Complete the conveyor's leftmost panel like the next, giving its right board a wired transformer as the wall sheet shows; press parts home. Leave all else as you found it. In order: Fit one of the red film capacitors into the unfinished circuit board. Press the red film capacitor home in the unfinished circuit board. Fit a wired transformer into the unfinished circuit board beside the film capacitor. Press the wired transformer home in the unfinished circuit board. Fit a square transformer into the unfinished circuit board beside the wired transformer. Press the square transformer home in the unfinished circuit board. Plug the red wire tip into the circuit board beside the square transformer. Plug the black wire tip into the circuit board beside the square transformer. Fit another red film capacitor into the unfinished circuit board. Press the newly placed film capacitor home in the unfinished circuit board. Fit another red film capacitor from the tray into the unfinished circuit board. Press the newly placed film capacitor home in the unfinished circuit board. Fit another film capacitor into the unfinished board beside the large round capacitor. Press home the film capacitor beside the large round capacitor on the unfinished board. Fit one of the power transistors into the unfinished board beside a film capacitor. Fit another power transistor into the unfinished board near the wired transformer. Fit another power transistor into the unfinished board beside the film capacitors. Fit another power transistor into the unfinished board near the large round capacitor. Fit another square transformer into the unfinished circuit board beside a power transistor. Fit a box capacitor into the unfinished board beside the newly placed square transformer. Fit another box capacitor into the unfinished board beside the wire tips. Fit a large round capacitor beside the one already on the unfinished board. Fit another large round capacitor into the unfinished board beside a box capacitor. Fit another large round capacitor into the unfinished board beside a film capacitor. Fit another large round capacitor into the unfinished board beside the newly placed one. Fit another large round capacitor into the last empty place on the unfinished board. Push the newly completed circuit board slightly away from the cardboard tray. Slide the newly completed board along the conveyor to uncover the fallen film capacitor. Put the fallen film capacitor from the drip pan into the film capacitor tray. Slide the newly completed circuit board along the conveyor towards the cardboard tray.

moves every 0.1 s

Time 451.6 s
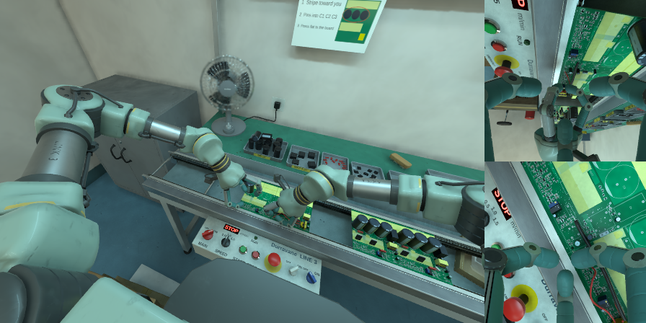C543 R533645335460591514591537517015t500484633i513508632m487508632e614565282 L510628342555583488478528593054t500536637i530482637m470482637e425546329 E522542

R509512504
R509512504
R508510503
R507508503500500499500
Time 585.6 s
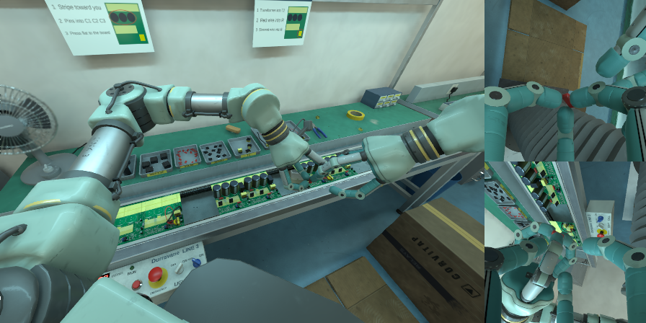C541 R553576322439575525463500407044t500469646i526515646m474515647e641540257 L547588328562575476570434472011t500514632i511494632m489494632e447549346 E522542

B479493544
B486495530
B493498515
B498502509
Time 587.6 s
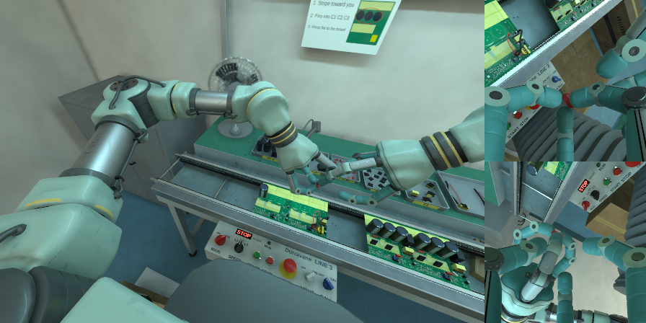C543 R557576315439575524463500407044t500469646i526515646m474515647e647539241 L550587320562575476570434473011t500514632i512494632m489493632e454544336 E522542

hold
hold
Lt500497498i497502498m502504497
hold
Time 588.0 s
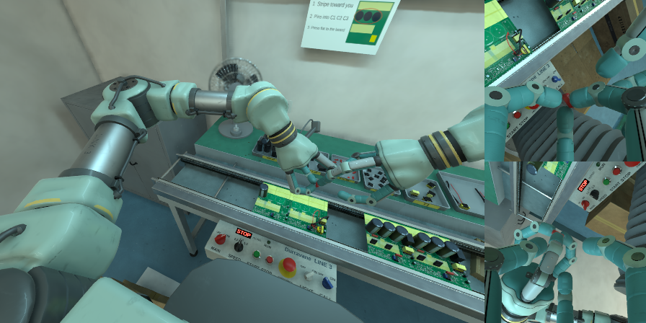C543 R556576315438575524463500407044t500469646i526515646m474515647e645539243 L549587321561575476570434473011t500514632i512494632m489493632e451544337 E522542

hold
hold
hold
hold
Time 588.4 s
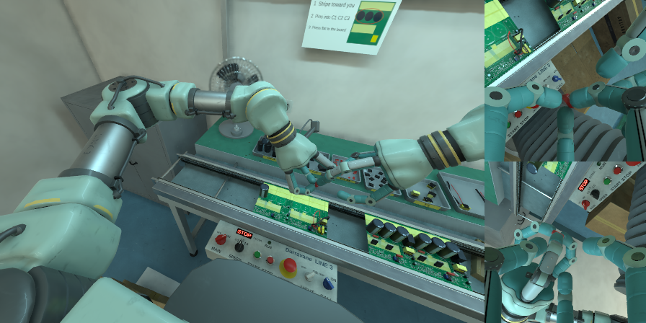C543 R556576315439575524463500407044t500469646i526515646m474515647e646538243 L549587321561575476570434473011t500514632i511494632m489494632e452544337 E522542

hold
hold
R501503499 L501504499
R503519507 L503520507
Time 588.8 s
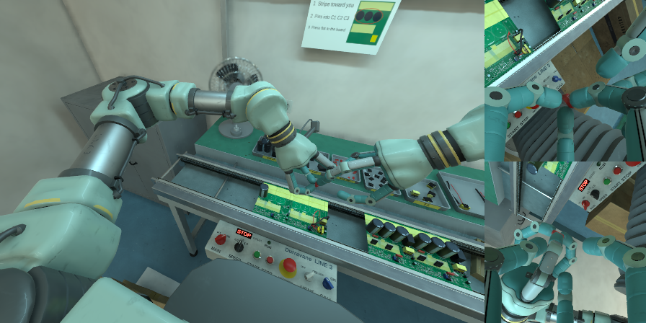C543 R556576315438575524463500407044t500469646i526515646m474515647e645539243 L549587321561575476570434473011t500514632i511494632m489494632e451545337 E522542

R507538517 L506538517
R510551527 L509551525
R510554529 L510554528
R509554529 L509555527
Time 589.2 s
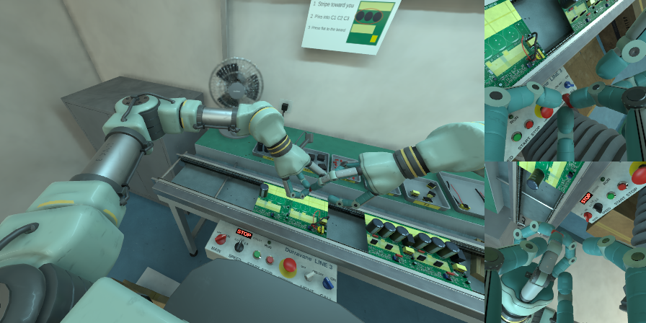C543 R558591323438575524463500407044t500469646i526515646m474515647e644547249 L551603329561575475570434473011t500514632i511494632m489494632e453555338 E522542

R509554527 L508554526
R509553526 L508554525
R509553526 L508554525
R509553527 L509554526
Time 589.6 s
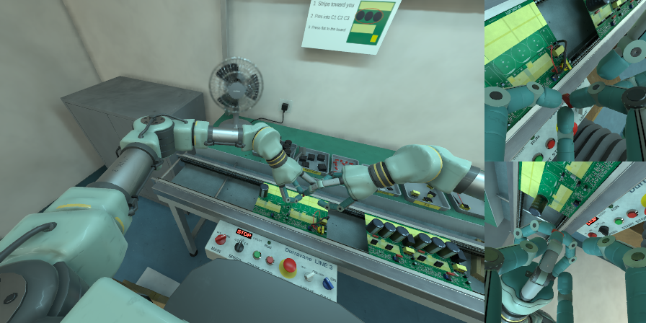C543 R561611333438575524463500407044t500469646i526515646m474515647e640559256 L554623339561575475570434473011t500514632i511494632m489494632e457567337 E522542

R509553527 L508552526
R507545523 L507544521
R506534517 L505533515
R504519508 L503519507
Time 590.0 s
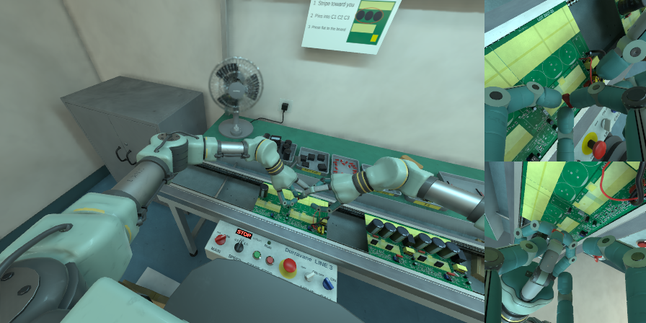C543 R562627341438575524463500407044t500469646i526515646m474515647e634570262 L556638347561575475570434473011t500514632i511494632m489494632e463578335 E522542

R503508502
hold
hold
hold
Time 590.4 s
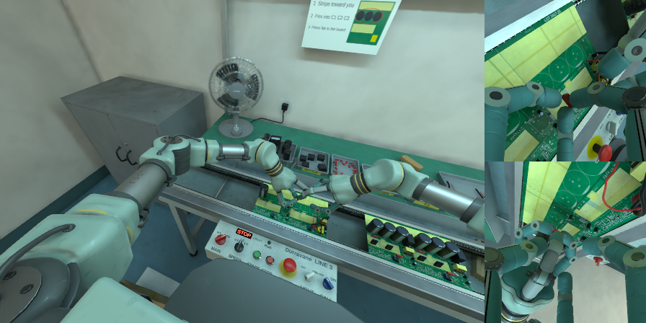C543 R563630343439575524463500407044t500469646i526515646m474515647e634571262 L556641349561575476570434473011t500514632i511494632m489494632e464579335 E522542

hold
R501502500 L501500497
L501499496
hold
hold
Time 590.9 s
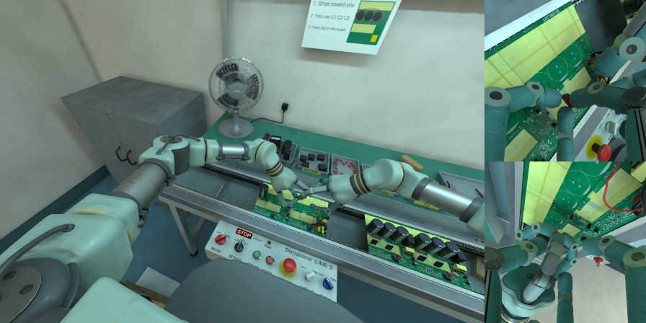C543 R563630343439575524463500407044t500469646i526515646m474515647e634571262 L556641349561575476570434473011t500514632i511494632m489494632e463579335 E522542

hold
R495510503500498501500
R490518506500497502500
R487521506
R490516505
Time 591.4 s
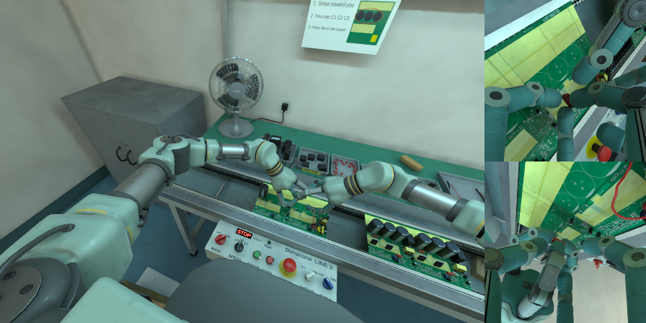C543 R560634345437574523465499406044t500469646i526515646m474515647e630575265 L556641349561575476570434473011t500514632i511494632m489494632e463579335 E522542

R493512503
R495509502
R497506500 Lt500498499i498503497
hold
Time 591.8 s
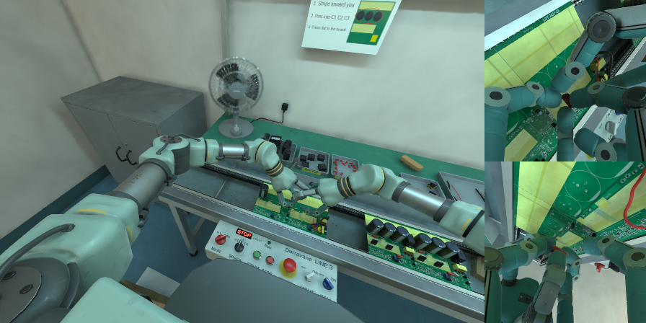C543 R557638346437574523465499406044t500469646i526515646m474515647e628577267 L556641349561575476570434473011t500514632i511494632m489494632e463579335 E522542

hold
hold
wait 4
R501501498t500504500i496498500m504498500
hold
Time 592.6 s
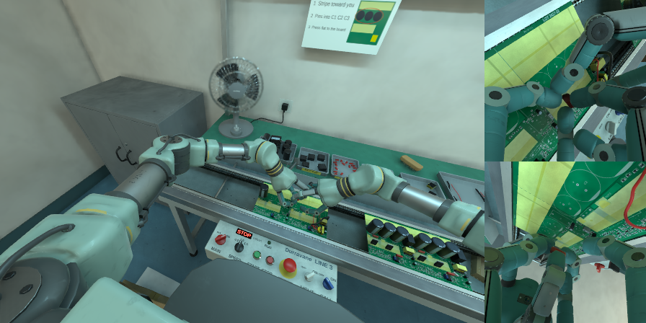C543 R557638346437574523465499406043t500470646i526515646m474515647e628577267 L556641349561575476570434473011t500514632i512494632m489494632e464579335 E522542

R502502498t500504500m505498500
Rt500505500i496498500m505497500
R501502499t500505500i496498500m504497500
Rt500505500m504497500
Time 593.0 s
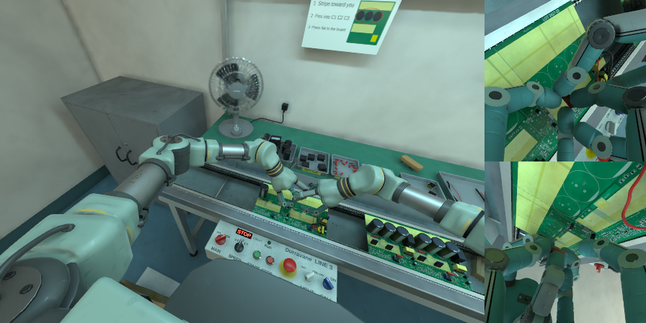C543 R557638346437574523465500406033t500474647i521512646m480512647e628577267 L556641348561575476570434473011t500514632i511494631m488494632e463579335 E522542

Rt500500499i496498501m505497500
Rt500500499i496498500m505498500
Ri496498500m505498500
Ri495497500m505497500
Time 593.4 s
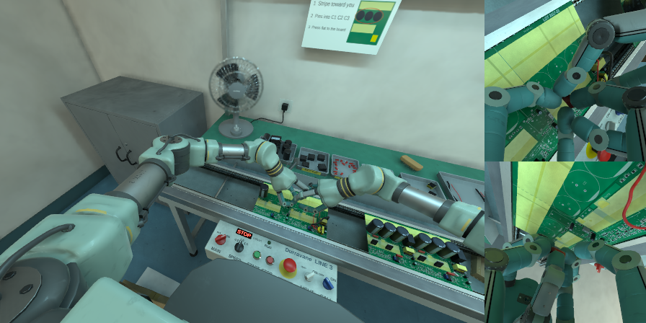C543 R557638346437574523465500406027t500474647i517510647m484509647e628577267 L556641349562575476570434473011t500514632i511494631m488494632e463579335 E522542

Rt500501500i496497500m505497500 L501501498
Ri496497500m505497500
Rt500501500i495497500m505497500
Ri495497500m506497499
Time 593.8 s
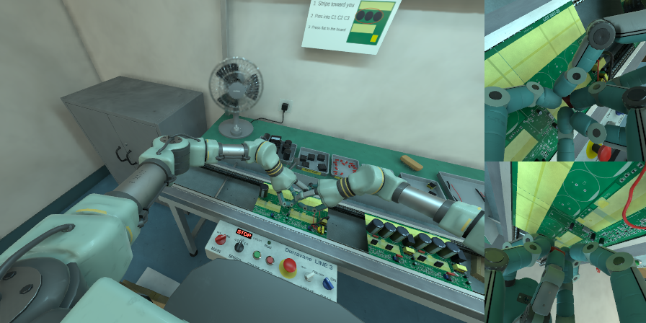C543 R557638346437574523465500406019t500473647i512507647m489506648e628577267 L556641349562575476570434473011t500514632i511494631m488494632e463579335 E522542

Rt500501500i495497500m506496499
Ri495497500m507496499
Ri495497500
Rt500504499i497498498m506497497
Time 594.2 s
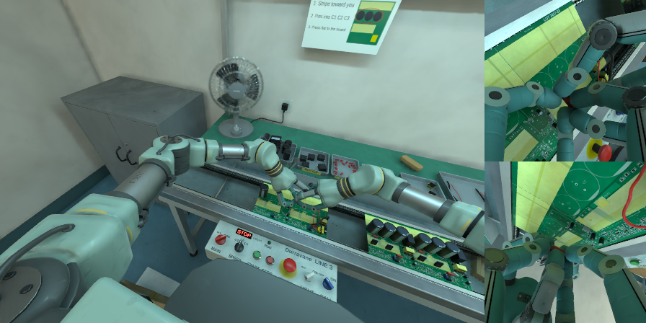C543 R557638346437574523465499406014t500473647i508504648m492505649e628577267 L556641349562575476570434473011t500514632i512494631m489493632e463579335 E522542

Rt500508497i493496495m510494493
R501502499500499500500t500512496i489494492m514492490
Ri488493492 Lt500497499i498503499
Rt500512496
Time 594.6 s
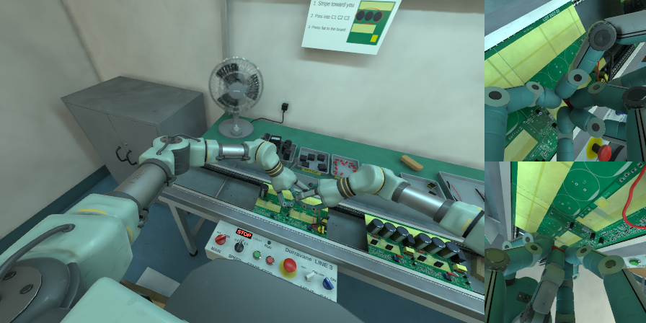C543 R557638346437574522466500406011t500475647i506504646m493504647e628577267 L556641349562575476570434473011t500514632i511494631m489493632e463579335 E522542

Rt500511496m514492491
Rt500509497i491494494m512493493
Rt500508497i494494495m510494494
Rt500509497i492493495m511493493
Rt500510496i491493494m513493492
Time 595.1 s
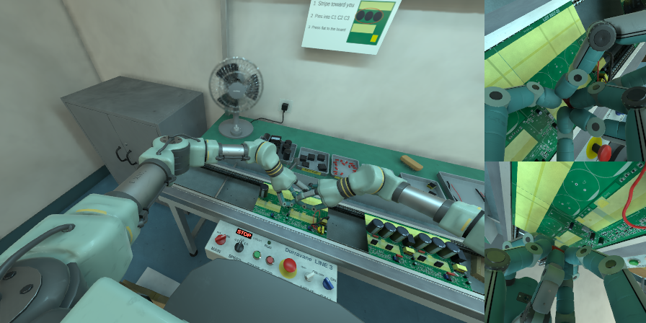C543 R557638346437574522466499406011t500475647i506504646m494504647e628577267 L556641349562575476570434473011t500514632i511494632m489493632e463579335 E522542

Rt500511496i490492493m514492491
Lt500499499i499502499m501502498
Lt500500499i499500500m500500499
Lt500502500i501499500m499499500
Rt500509497i492493495m511493493 Lt500503500i503499500m497499500
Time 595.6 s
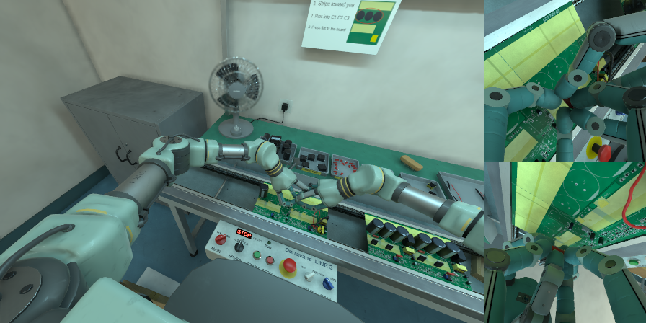C543 R557638346437574522466499406010t500475647i506504646m494503647e628577267 L556641349562575476570434473012t500515631i511493632m488492633e463579335 E522542

Rt500508497i494494496m509494494 Lt500504500i505498500m496499500
Lt500505500i507497500m494498499
Lt500503501i507497501m494498500
Rm507495496 Lt500502501i507498501m496498500
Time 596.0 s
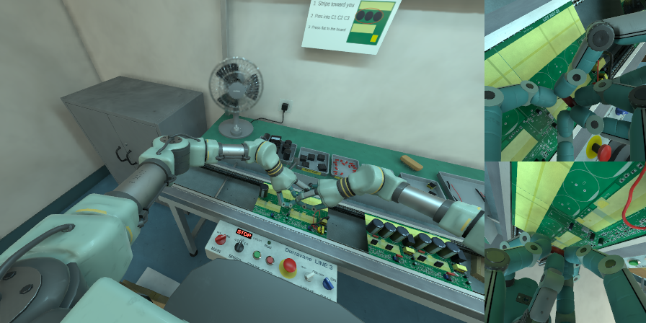C543 R557638346437574522466500406010t500474647i507503647m495503646e628577267 L556641349562575476570434473023t500520632i516490632m483490632e463579335 E522542

Li505499501m499499501
Li501500500
L499500498i499500500
L497497499i498500500
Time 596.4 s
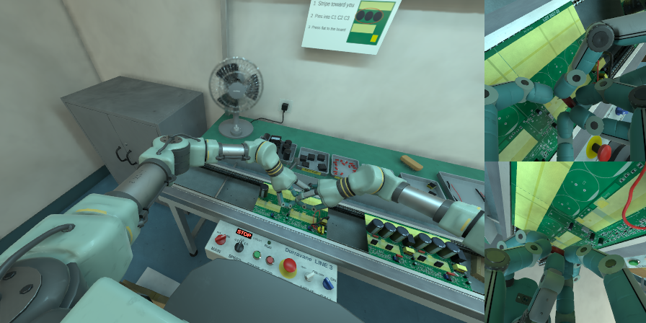C543 R557638346437574522466499406011t500474647i507503647m495503647e628577267 L556641349561575476570434473027t500521633i520489633m482489633e463579335 E522542

L495494500t500509500i506496500m493496500
L493490501t500512501i509494501m489494501
L491488502
L489486503
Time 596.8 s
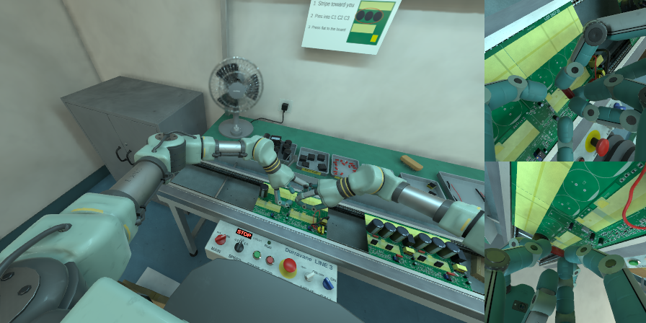C543 R557638346437574522466499406011t500474647i507503647m495503647e628577267 L553637350561575476570434473045t500531633i526485633m474485634e460577335 E522542

L490487503m498499500
L492490501
L496494500
hold
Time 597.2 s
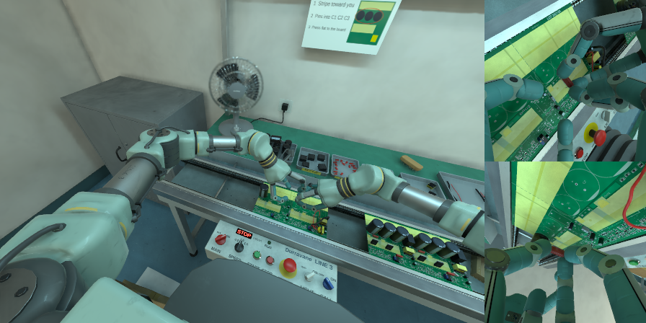C543 R557638346437574522466500406011t500474647i507503647m495503647e628577267 L550633351562575476570434473049t500533634i528483633m472484634e457574336 E522542

hold
L501501498
hold
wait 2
R502499499503494495500 L495498496509509501500t500496499i497502499m503502499
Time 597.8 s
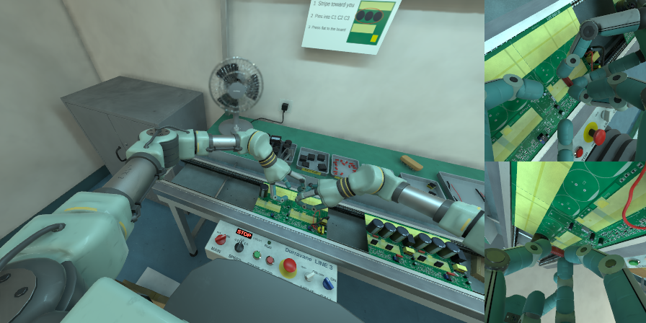C543 R557638346437574522466500406011t500474647i507503647m495503647e628577267 L550633351561575476570434472049t500533634i528483633m472484634e457574336 E522542

R502498499506488490500 L490495493517518503500t500495499i496503499m504502499
R502496499508483487500 L487492491523525504500m504502499
R501496498507482487500 L487492491523526505500i496502500m504502500
R502496498507482487500 L487492492522527505500t500499500m503502500
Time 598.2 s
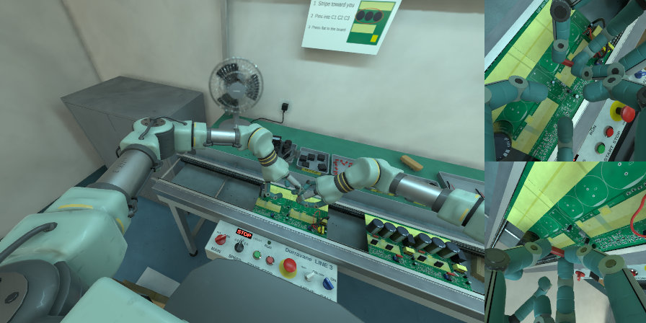C543 R558636345445582517487512402010t500474647i507504647m495503646e627571270 L545630349551584481558450436039t500528633i524486633m476486633e456567337 E522542

R502496498506482487500 L487492491520528506500t500496499i498501499m502501499e479478500
R502496498506481487500 L487493491519529507500t500494498i496502497m504502497e481476500
R502496498505481488500 L488492491518529507500t500499500i500501500m501500500e483478500
R502496498505480488500e467477529 L488493492517529507500m500500501
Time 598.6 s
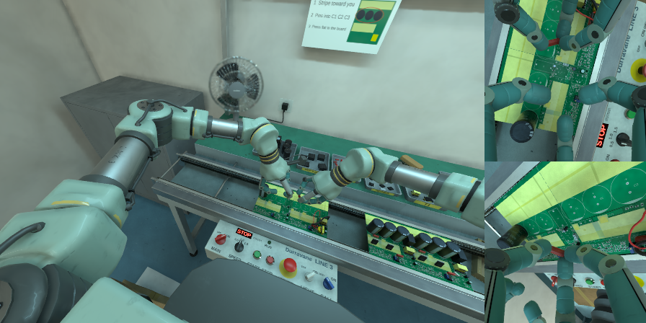C543 R558634345456589512514520403010t500474647i507503647m495503647e624564274 L539626346538592486532473409033t500524632i521488631m479487632e457556338 E522542

R502496498504480489500 L488492492516530508500
R502494498504480489500 L487491492515530508500
R502498497503480489500 L488494491514531509500
R502497497502479489500 L490494490513531508500
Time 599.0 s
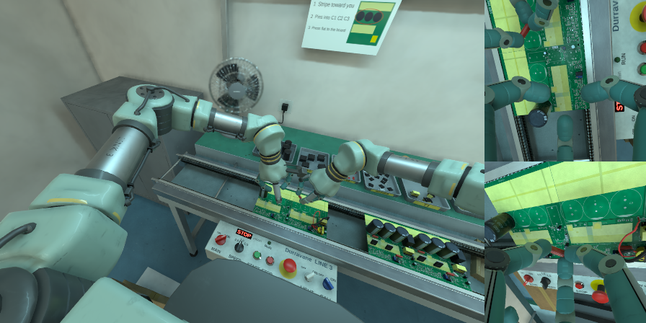C543 R559634344467594506541521411010t500474647i507503647m495503647e620558278 L533625344524597493496494400035t500526632i522488632m478487633e460548337 E522542

R502496498502479490500 L493494489513531507500
R502496498501479490500 L500497486515530504500
R502496498501479490500 L506499484517530501500
R502496497500479490500 L511501482518530499500
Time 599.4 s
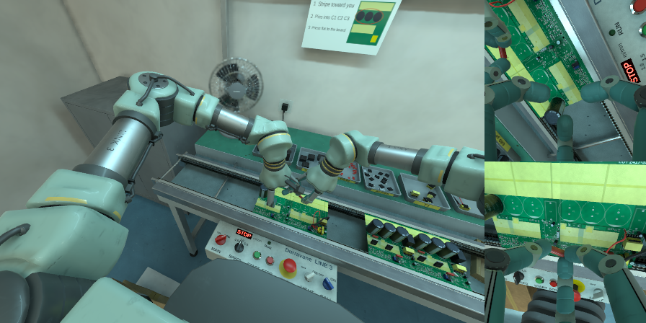C543 R559632344478598500566515426010t500474647i507503647m495503647e614553282 L533623339519598504458512410035t500526632i522488632m478487633e463542337 E522542

R502496497500479491500 L512501481518530499500
R502497497499478491500 L512501480518529501500
R502498497498479492500 L512501481519529502500
R502506497498482493500 L512501481519529503500
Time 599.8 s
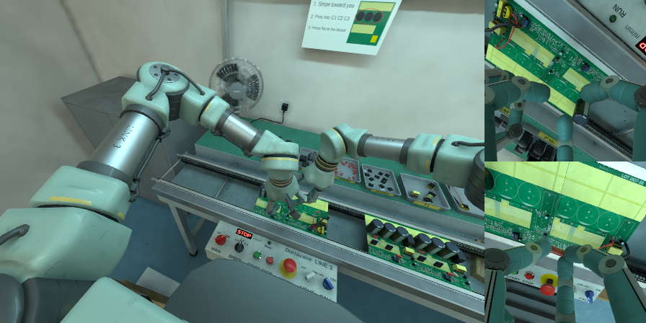C543 R560630343490599494585506447010t500474647i507503647m495503647e608549286 L537624333523595520428530438035t500526632i522488632m478487633e470537336 E522542

R502516497498486495500t501509497i492494495m506495496 L512501482519529504500
R502527498499491496500 L513501482519528506500
R502532498 L512502482520527507500
R502532498 L512502482520527508500
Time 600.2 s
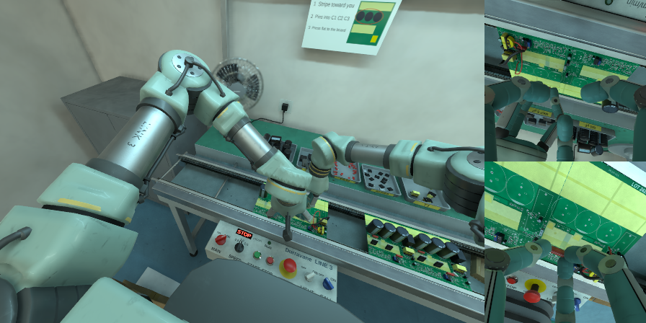C543 R560639343495600492590501456010t500474647i507504647m495503647e604552288 L541624327526590534409535476035t500526632i522488632m478487633e482532333 E522542

R502528498 L511501483519525508500
R501518498 L509500489513517506500
hold
R501502498
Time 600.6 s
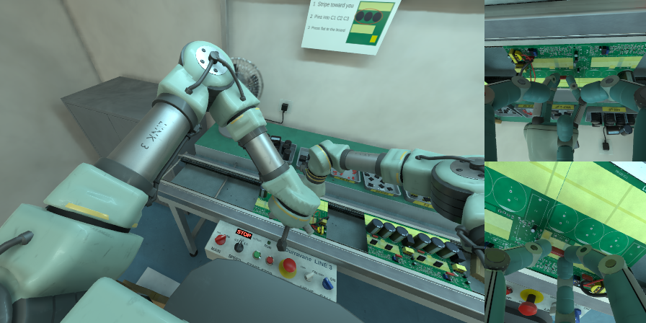C543 R560645343495600492590501456011t500474647i507503647m494503647e602558289 L543624323527587542405531499035t500526632i522488632m478487633e493528328 E522542

hold
hold
L502501500
hold
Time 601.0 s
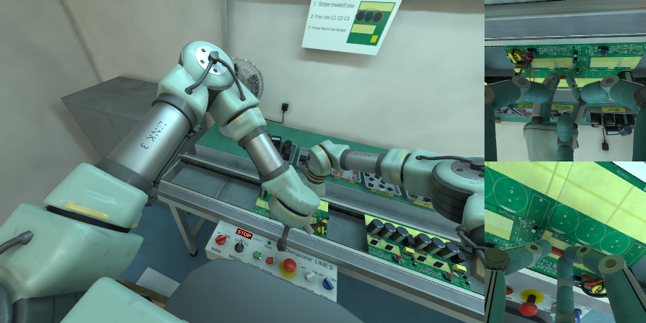C543 R560645343495600492590501456011t500474647i507503647m494503647e602558289 L543624323527587542405531499035t500526632i522488632m478487633e493528328 E522542

L503501501
R502500497
hold
hold
hold
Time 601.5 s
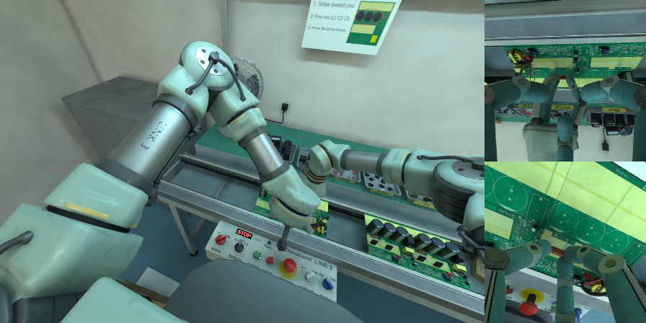C543 R560645343495600492590501456011t500474647i507503647m494503647e603557289 L544624323527587542405531499035t500526632i522488632m478487633e493528328 E522542

R502506498 L504501498504505502500
R502510498 L506501495508509504500
R502510497 L505500495507508504500
hold
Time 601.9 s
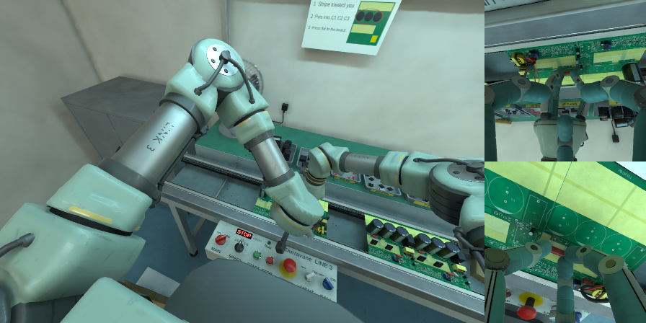C543 R560647343495600492590501456010t500474647i507504647m495503647e602559289 L545624322528585545404527509035t500526632i522488632m478487633e498527326 E522542

L502500500
hold
hold
hold
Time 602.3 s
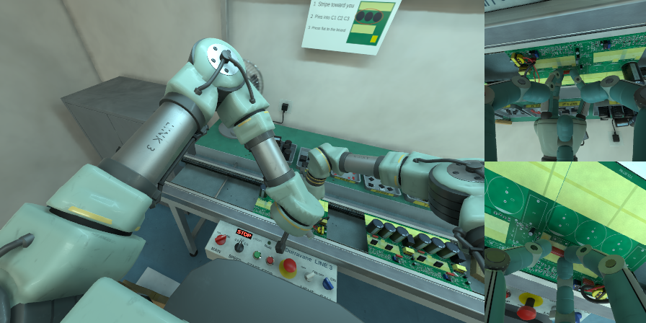C543 R560648343495600492590501456010t500474647i507503647m494503647e602559289 L545624322528585545404527509035t500526632i522488632m478487633e498527326 E522542

R503505499498500501500
R504508501497500502500
R503508500
R502505499499499501500
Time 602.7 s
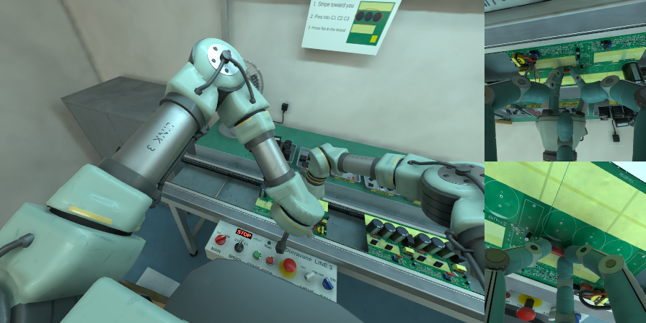C543 R561649344493599489590502456010t500474647i507503647m494503647e601561290 L545624322528585545404527509035t500526632i522488632m478487633e498527326 E522542

R502503497
R502503498
hold
R501502498
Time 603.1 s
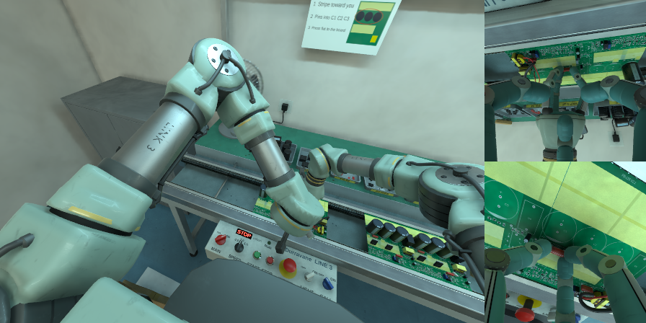C543 R561650344493599489590502457010t500474647i507504646m495503647e600562290 L545624322528585545404527509035t500526632i522488632m478487633e498527326 E522542

R501501497
hold
R502501497
R503501497
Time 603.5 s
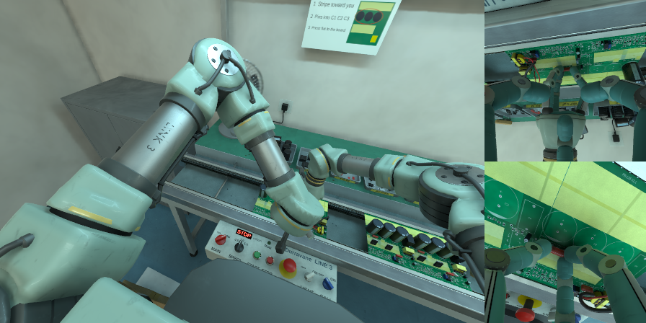C543 R561650344493599489590502457010t500474647i507503647m494503647e600562290 L545624322528585545404527509035t500526632i522488632m478487633e498527326 E522542

hold
R503501498
R502501498
R501501498
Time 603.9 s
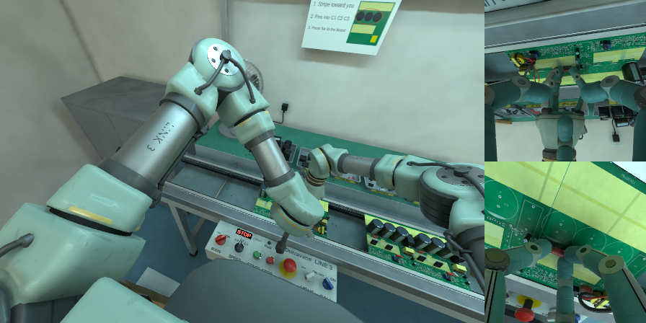C543 R561650344493599489590502457010t500474647i507504647m495503647e600562290 L545624322528585545404527509035t500526632i522488632m478487633e498527326 E522542

hold
hold
hold
hold
hold
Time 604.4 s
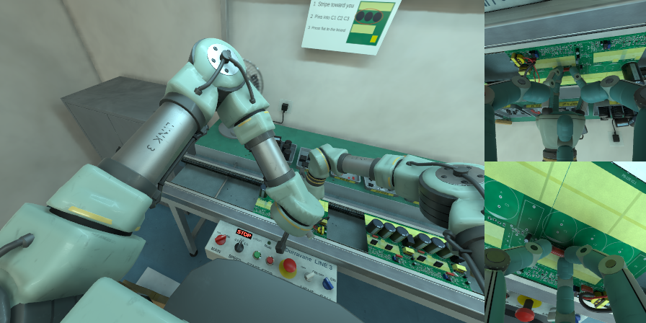C543 R561650344493599489590502457010t500475647i507504647m495503647e600562290 L545624322528585545404527509035t500526632i522488632m478487633e498527326 E522542

hold
hold
R501502498
hold
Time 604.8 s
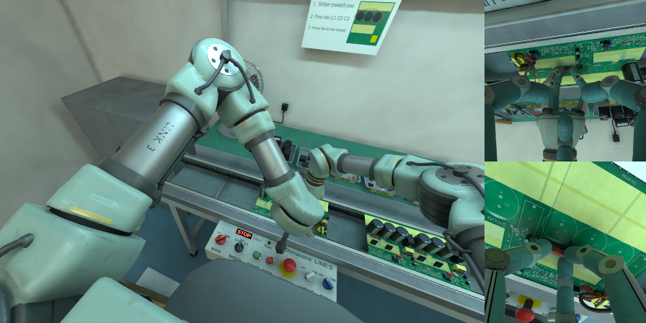C543 R561650344493599489590502457010t500475647i507504647m495503647e600562290 L545624322528585545404527509035t500526632i522488632m478487633e498527326 E522542

hold
R501501497
hold
hold
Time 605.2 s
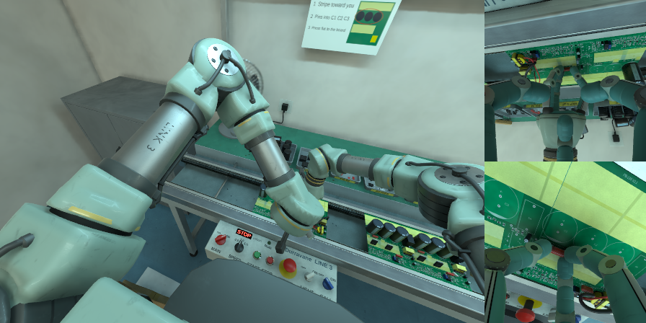C543 R560650344493599489590502457010t500475647i507504646m495503647e600562290 L545624322528585545404527509035t500526632i522488632m478487633e498527326 E522542

hold
Rt500507498i495495497m505496497
Rt500502499i498498499m502499499
Rt500499500i500501500m500501500
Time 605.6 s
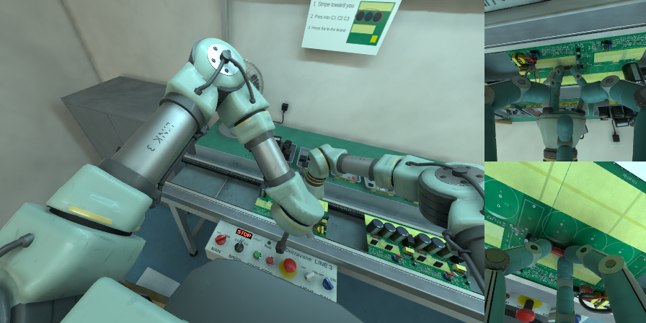C543 R560650344493599489590502457011t500474647i507504647m494503647e600562290 L545624322528585545404527509035t500526632i522488632m478487633e498527326 E522542

Rt500498500i502501500m498501500
Rt500497500i503502500m497502500
Rt500496500i504502500m496502500
Rt500491500i516509500m484509500
